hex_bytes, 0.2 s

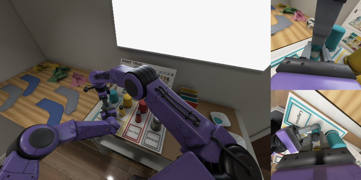R -207 571 460, 0 100 0, -34 0 94, 27. L -208 617 463, -37 24 90, 92 0 38, 32. Base. Camera 680, 0 70 71, 100 0 0

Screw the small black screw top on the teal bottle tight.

800800800800800800D3E800800800800800800BF2800800800
